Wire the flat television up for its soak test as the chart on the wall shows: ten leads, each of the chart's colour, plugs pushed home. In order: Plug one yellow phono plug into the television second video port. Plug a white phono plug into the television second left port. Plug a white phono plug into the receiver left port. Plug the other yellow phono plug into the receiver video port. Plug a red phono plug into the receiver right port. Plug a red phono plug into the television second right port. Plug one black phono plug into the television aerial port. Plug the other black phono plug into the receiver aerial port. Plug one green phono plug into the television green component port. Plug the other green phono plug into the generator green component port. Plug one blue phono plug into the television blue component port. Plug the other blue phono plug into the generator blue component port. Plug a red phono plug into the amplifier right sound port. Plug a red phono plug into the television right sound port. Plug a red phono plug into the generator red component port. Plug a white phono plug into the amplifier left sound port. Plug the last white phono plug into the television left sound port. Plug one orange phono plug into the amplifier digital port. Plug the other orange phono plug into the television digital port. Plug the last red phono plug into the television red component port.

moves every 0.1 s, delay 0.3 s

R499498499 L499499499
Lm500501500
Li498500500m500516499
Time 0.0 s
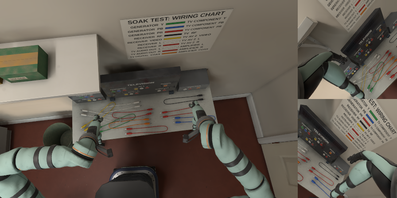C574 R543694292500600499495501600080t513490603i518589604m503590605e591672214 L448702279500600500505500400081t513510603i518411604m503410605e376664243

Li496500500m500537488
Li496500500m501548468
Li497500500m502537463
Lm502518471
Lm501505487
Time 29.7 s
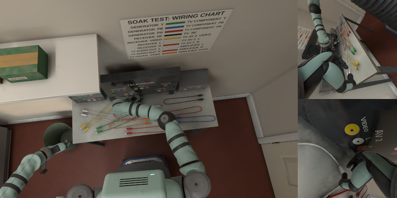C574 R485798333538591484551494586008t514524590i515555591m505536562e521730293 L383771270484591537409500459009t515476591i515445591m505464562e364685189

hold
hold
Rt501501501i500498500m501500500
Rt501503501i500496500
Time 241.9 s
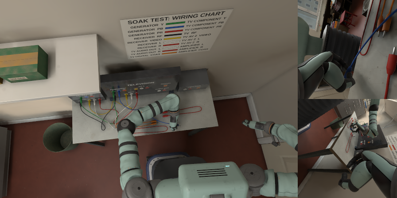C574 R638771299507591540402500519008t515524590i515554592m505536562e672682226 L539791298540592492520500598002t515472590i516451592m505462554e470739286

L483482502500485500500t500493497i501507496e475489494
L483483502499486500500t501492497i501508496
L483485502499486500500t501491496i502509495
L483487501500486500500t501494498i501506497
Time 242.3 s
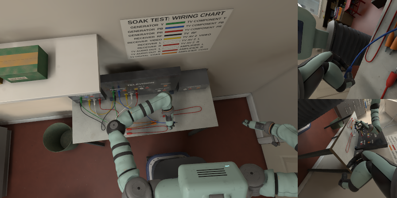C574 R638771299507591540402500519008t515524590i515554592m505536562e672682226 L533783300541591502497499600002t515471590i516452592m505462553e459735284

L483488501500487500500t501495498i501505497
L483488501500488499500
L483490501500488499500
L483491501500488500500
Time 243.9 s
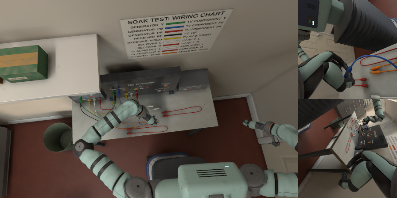C574 R638771299507591540402500519008t515524590i515554592m505536562e672682226 L503769304529591529429500571002t515471590i515452592m505462553e425725261

L484496500500489500500
L484496500500489500500
L483495501500489500500e492489486
L481495501500488501500
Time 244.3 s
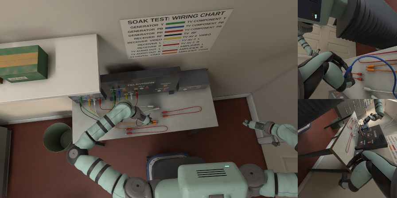C574 R638771299507591540402500519008t515524590i515554592m505536562e672682226 L496768305524591533419500558002t515471590i515452592m505462553e420722254

L477496502500487503500
L470497504501487505500
L462498506501488507500
L455498508500489508500
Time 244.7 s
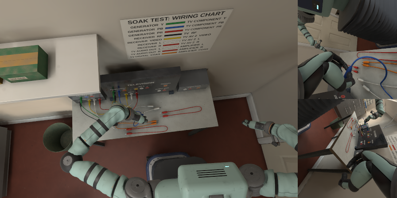C574 R638771299507591540402500519008t515524590i515554592m505536562e672682226 L488766306516592537409499542002t515471590i515452592m505462553e416717247

L451498509500491507500t500495498i501506497
L450499509500492506500
L450498509500493506500t500494497i501507496
L450496510501493506500t500493497
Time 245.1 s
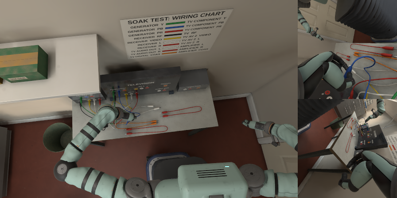C574 R638771299507591540402500519008t515524590i515554592m505536562e672682226 L469766310500592539404489525002t515471590i515452592m505462553e413711239

L451495510501493506500t501492496i502509495
L451495509500493507500t501491496e500493498
L451495509500492507500t501490495i502511494
L451495510501492507500
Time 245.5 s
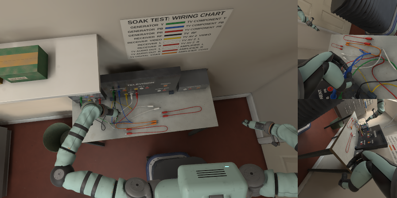C574 R638771299507591540402500519008t515524590i515554592m505536562e672682226 L446765315488591539403481514002t515471590i515452592m505462553e412708235

L452502510501491507500t501489495
L455512509500490508500
L464520509500491508500
L475524511500493506500
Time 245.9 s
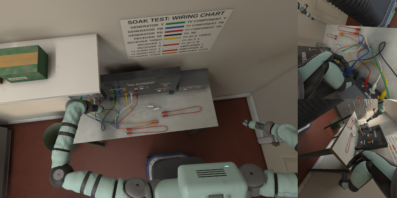C574 R638771299507591540402500519008t515524590i515554592m505536562e672682226 L424764319475590537404472503001t514471590i518452592m505462553e412707235

L484521513501496504500
L491514514
L497508511
L500502505
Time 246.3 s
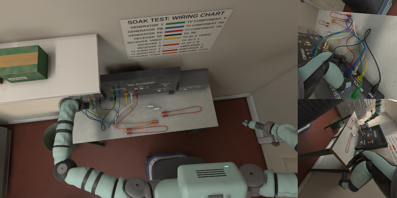C574 R638771299508591540402500519008t515524590i515554592m505536562e672682226 L409773324463587533407464492000t513470590i519452592m505462553e413712239

L501499501t504492497i499509494
Lt504495499i498507496m500500499
Lt503496499i497505497
hold
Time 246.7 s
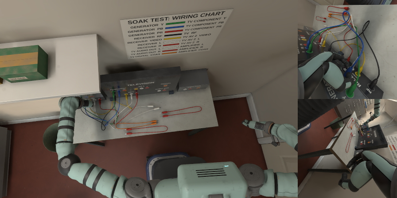C574 R638771299507591540402500519008t515524590i515554592m505536562e672682226 L407776328462586533408463491000t513470590i519452592m505462553e415716244

hold
hold
L501498499
hold
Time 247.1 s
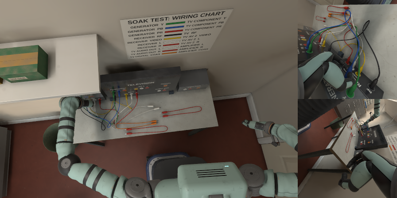C574 R638771299507591540402500519008t515524590i515554592m505536562e672682226 L407776328462586533408463491002t516472591i515452592m505462552e415716244

hold
L502497501
L504497503
L503498504
L501498504
L500498504
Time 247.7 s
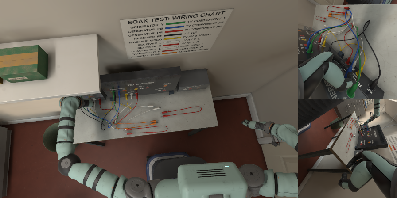C574 R638771299507591540402500519008t515524590i515554592m505536562e672682226 L408776329462586533408463491002t516472591i515452592m505462552e415716244

L500498504
L500498503
Lt499494497
Lt499493496i501506496
